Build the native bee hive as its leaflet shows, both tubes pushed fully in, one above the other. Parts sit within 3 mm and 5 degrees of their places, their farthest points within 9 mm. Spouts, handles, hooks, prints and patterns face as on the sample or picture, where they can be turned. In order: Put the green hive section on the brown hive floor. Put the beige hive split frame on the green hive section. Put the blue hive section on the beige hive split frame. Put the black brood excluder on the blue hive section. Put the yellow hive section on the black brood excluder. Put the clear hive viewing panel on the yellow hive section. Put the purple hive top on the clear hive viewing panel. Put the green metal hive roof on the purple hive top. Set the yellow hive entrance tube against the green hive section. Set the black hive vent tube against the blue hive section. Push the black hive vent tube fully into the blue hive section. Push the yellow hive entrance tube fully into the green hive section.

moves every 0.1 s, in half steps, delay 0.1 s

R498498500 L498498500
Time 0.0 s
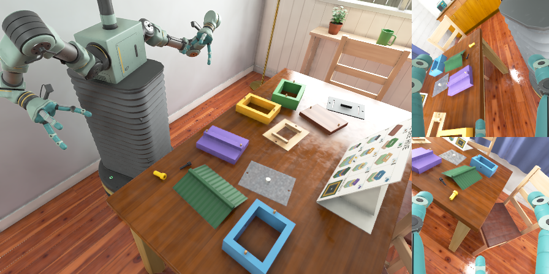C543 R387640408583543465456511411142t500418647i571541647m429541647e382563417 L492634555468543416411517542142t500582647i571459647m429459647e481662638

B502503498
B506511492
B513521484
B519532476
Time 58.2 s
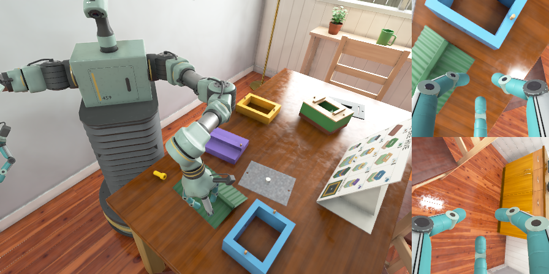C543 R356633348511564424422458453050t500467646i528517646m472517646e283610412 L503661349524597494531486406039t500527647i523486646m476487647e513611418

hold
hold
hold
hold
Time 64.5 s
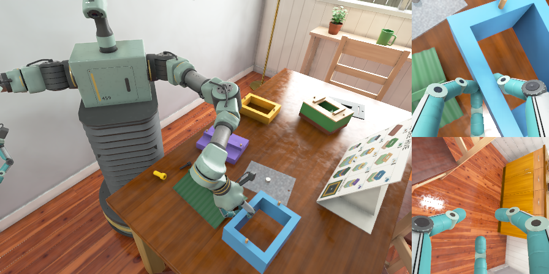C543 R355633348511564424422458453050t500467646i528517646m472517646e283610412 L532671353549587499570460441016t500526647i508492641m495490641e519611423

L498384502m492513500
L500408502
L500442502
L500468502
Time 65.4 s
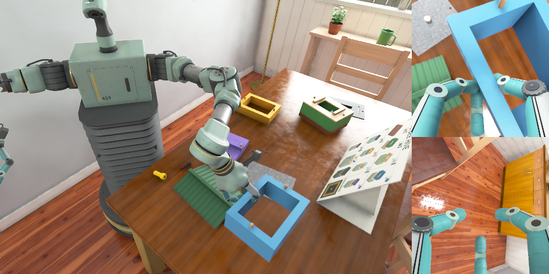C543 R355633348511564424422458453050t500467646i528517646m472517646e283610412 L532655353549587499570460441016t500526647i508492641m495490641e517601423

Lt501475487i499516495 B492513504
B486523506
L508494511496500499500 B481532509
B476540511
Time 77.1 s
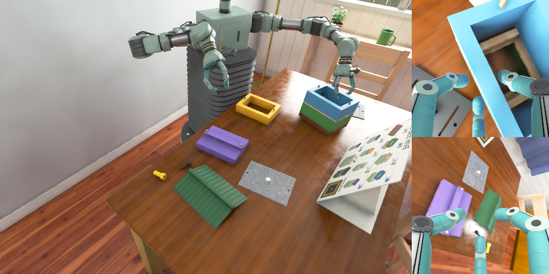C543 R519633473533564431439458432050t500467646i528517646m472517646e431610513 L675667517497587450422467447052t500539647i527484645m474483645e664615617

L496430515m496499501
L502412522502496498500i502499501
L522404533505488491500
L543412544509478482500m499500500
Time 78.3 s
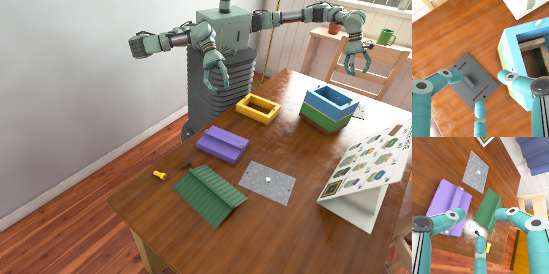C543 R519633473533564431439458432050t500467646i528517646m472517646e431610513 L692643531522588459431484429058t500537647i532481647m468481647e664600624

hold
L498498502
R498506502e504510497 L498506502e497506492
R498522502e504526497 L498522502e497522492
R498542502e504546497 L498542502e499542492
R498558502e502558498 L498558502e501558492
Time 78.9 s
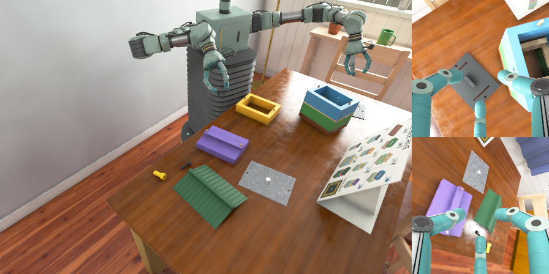C543 R519635473533564431439458432050t500467646i528517646m472517646e431613513 L692645531522588459431484429058t500537647i532481647m468481647e664603624

R500564502e502562498 L498566500e501564494
R500564502e502562498 L498564502e501564494
R500560502e502560498 L498558502e499562494
R498552502e504558497 L498550502e499558492
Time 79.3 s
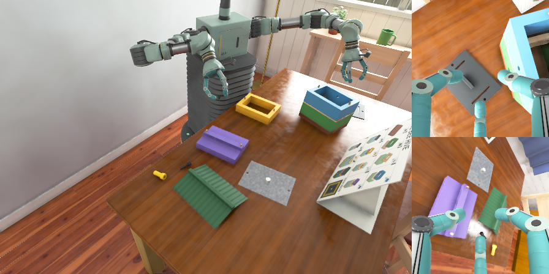C543 R519647473533565431439459432050t500467646i528517646m472517646e431622513 L692656531522588459431484429058t500537647i532481647m468481647e664613624

R498538502e504550497 L498538502e496550490
hold
hold
hold
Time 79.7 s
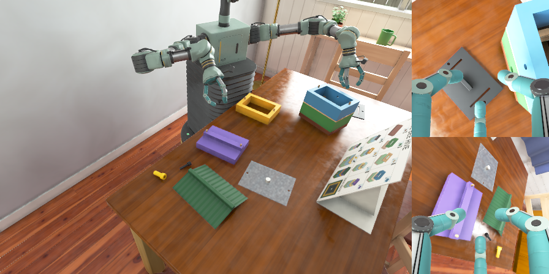C543 R519652473533564431439458432050t500467646i528517646m472517646e431629513 L692661531522588459431484429058t500537647i532481647m468481647e664619624

hold
hold
L503512508501496496500t500498500i499501500m501501500
L508526515503490491500t500490500i491505500m508505500
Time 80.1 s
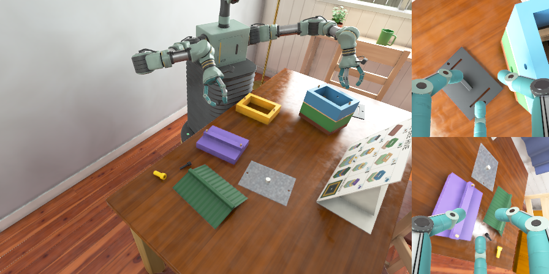C543 R519652473533564431439458432050t500467646i528517646m472517646e431629513 L691661531522588459431484429058t500537647i532481647m468481647e664619624

L519546527503482483500t500488500i490506500m510506500
L526562534504476477500t500488500i489506500m510506500
L531576540504470473500t500497499i497502499m503502499
L533584541503468469500t500490497i488507495m512507495
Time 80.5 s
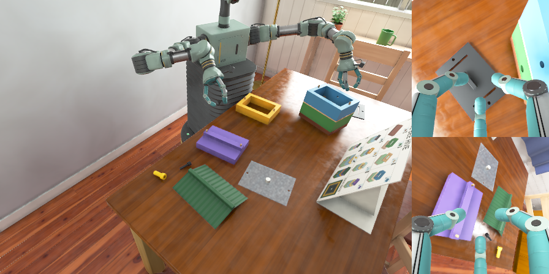C543 R519652473533564431439458432050t500467646i528517646m472517646e431629513 L695669535534587463437492422035t500524647i522487647m478487647e665622627

L532588537501468467500t500499499i498502499m502501499
L531584531499470470500t500491497i489507496m511506496
L526576522498478476500t500501502i502499503m498499503
L522562513497486484500t500497500i496502499m504502499
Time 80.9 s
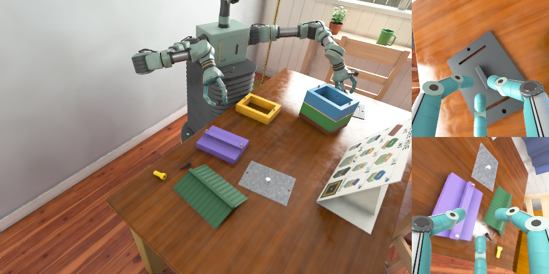C543 R519652473533564431439458432050t500467646i528517646m472517646e431629513 L701683541553580472451502413019t500518644i514492644m485491644e666627627

L513540506t500490496i488507493m512507494
L507520503499496496500t500502501i503498501m497498501
hold
hold
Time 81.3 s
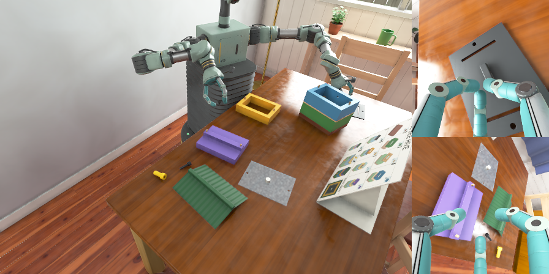C543 R519652473533564431439458432050t500467646i528517646m472517646e431629513 L703689541559577474455504411012t500516644i511494643m488493643e666630626

hold
Li502499501
hold
Lt500512500i494503501m506504501
hold
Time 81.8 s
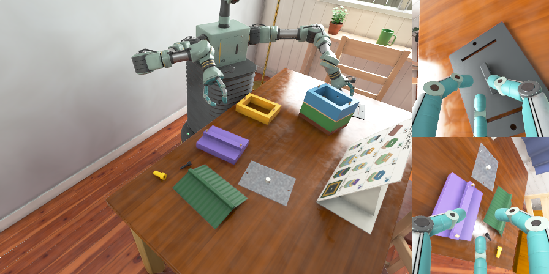C543 R519652473533564431439458432050t500467646i528517646m472517646e431629513 L703689542559576474456504410027t500521646i518490647m482489646e666630626

Lt500513500
Li493504500m506503500
Lt500503500i494504499m507504499
hold
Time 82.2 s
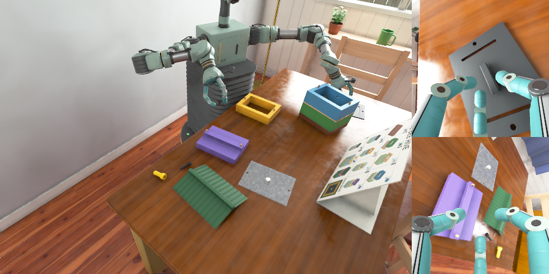C543 R519652473533564431439458432050t500467646i528517646m472517646e431629513 L703689541559576474456504410023t500536647i510494647m490494647e666630626

hold
Lm501501500
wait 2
L504508499
L510520496
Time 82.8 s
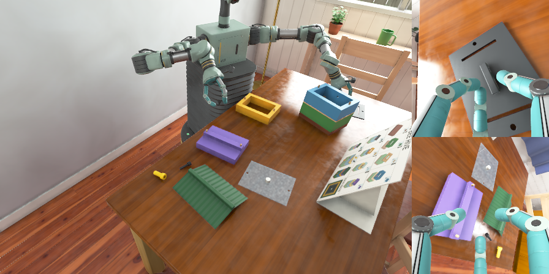C543 R519652473533564431439458432050t500467646i528517646m472517646e431629513 L703690541559576474456504410019t500535647i508496647m492496647e666630626

L512530496
L513532494
L512530496
L508526497
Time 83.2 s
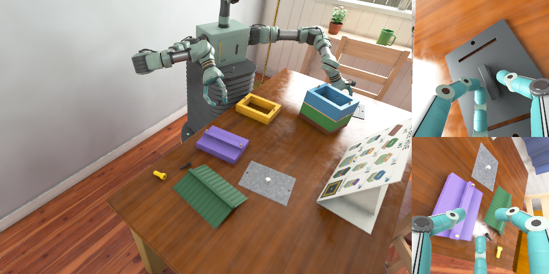C543 R519652473533564431439458432050t500467646i528517646m472517646e431629513 L706695540559577474456504410019t500535647i508496647m492496647e666633624

L506516499
L502508500
hold
Li499500500m500499501
Lm499499501
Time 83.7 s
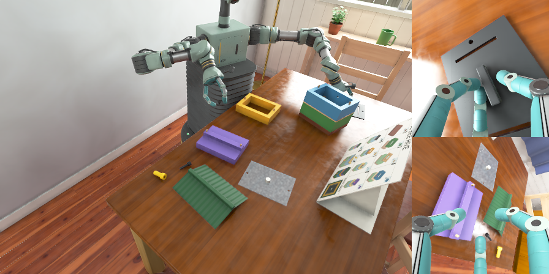C543 R519652473533564431439458432050t500467646i528517646m472517646e431629513 L706697540559576474456504410019t500535647i508496647m494496646e666634624

Lm498499502
Lt500490502m497499502
Lm496499502
Lt500489501m495499502
Lt500489498m494499501
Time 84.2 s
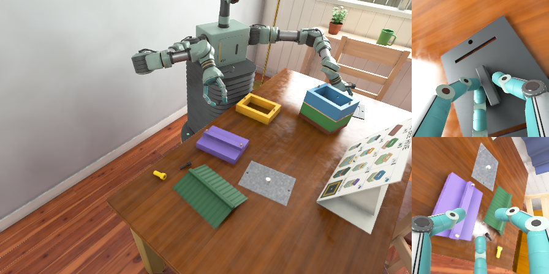C543 R519652473533564431439458432050t500467646i528517646m472517646e431629513 L706697540559576474456504410012t500526648i508496647m494496647e666634624

Lt500490497m493499501
Lt500484495m493500501
Lt500483495m493501502
Lt500483494i498502499m493503503
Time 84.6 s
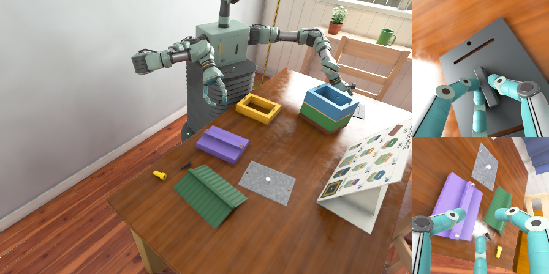C543 R519652473533564431439458432050t500467646i528517646m472517646e431629513 L706697540559576474456504410010t500519648i508493647m493493646e666634624

Lt500482492i498505498m494506502
Lt500482491i497508497m495510501
Lt500482490i497511496m496511501
hold
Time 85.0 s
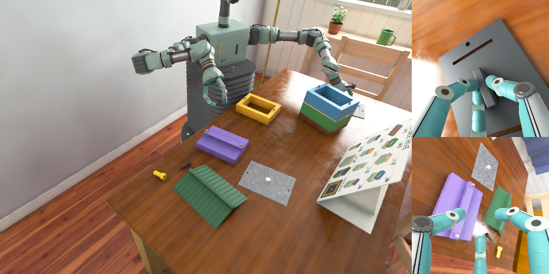C543 R519652473533564431439458432050t500467646i528517646m472517646e431629513 L706697540559576474456504410009t500518648i508493648m494493647e666634624

hold
L500490502
L500476502
L500450502
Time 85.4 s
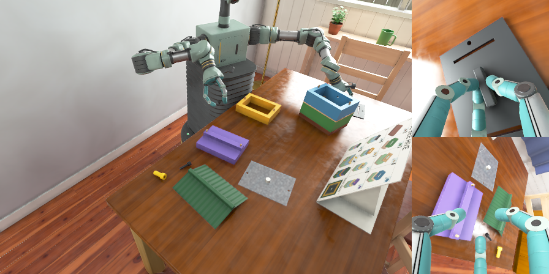C543 R519652473533564431439458432050t500467646i528517646m472517646e431629513 L706696540559577474456504410009t500518647i508494648m494494648e666634624

L498424502
L498398502
L496384503
L498392502t500502500i500506499m502503497
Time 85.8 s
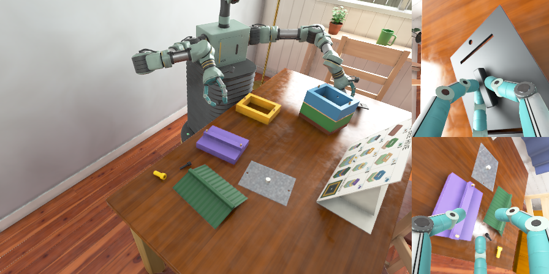C543 R519652473533564431439458432050t500467646i528517646m472517646e431629513 L706683540559576474456504410010t500516646i507493647m489493650e666628625

L498414502t500503501i500508498
L498446500t500503501i501511497
L498470500t500499500i500511497
Lt500493498i499509497m501502499
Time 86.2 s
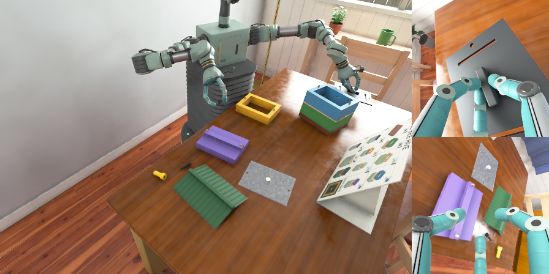C543 R519652473533564431439458432050t500467646i528517646m472517646e431629513 L706673540559577474456504410012t500523648i509499647m491495647e665623626

Lt500488496i496506497m501502499
hold
hold
L498480502t500493497i496496499
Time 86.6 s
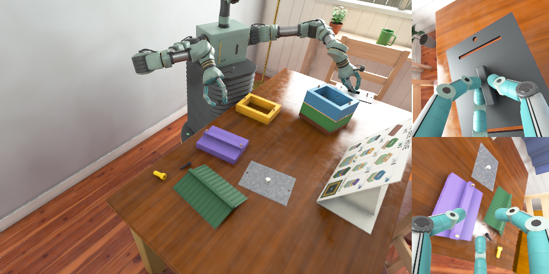C543 R519652473533564431439458432050t500467646i528517646m472517646e431629513 L706672540559577474456504410011t500521648i509498647m491494647e665622626

L498460502500500502500t500491495i494495498m501503498
L498430502502500502500t500488494i493495498
L498406502505500503500t500488493i494498498
L498388500506500501500t500489494i497503499
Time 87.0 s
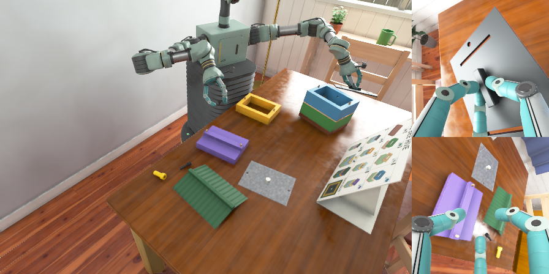C543 R519652473533564431439458432050t500467646i528517646m472517646e431629513 L706664540558577475456504411011t500516645i503491646m488492648e664618625

L498386500506500501500t500491496i501508499m504505497
L498400500506500501500
L498422502t500504503i505506501
L498450502t500505503i507509500m503505497
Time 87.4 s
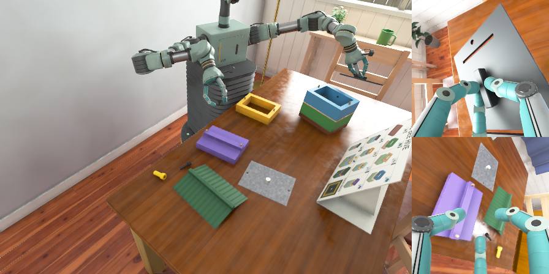C543 R519652473533564431439458432050t500467646i528517646m472517646e431629513 L706648540558579478456507411010t500517646i504493646m489491648e661610623

Lt500505503i508508500
Lt500500501i508508500m501502498
Lt500495499i502502500m501502498
Lt500493497i497497500
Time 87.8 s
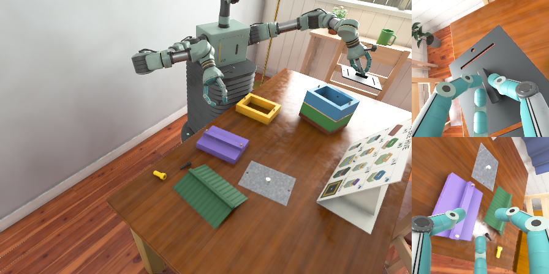C543 R519652473533564431439458432050t500467646i528517646m472517646e431629513 L706645540558579478456507411013t500520649i513502646m491495645e660608622

Lt500496498i495494500
Lt500499499i496495500
Lt500501500
Li499499500
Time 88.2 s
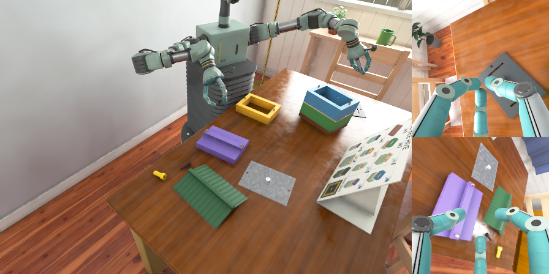C543 R519652473533564431439458432050t500467646i528517646m472517646e431629513 L706645540558579478456507411007t500517647i508496647m492496644e660608622

Li499500500
B499501496
B495507484
B490514466
